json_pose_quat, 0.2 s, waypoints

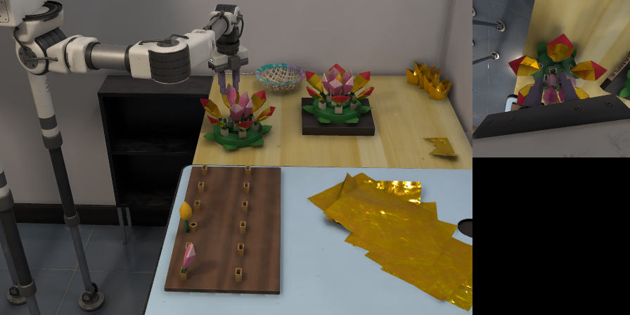R 657 284 135, 0 -1 -100, 75 66 0, 33. Base. Camera 999 -1337 942, -17 83 -54, 98 18 -3
{"arm": {"position": [0.657, 0.284, 0.135], "rotation": [0.001, 0.410, 0.912, -0.003], "gripper": 0.033}, "base": [0.000, 0.000, 0.000]}

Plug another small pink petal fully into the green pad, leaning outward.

{"arm": {"position": [0.657, 0.284, 0.125]}}
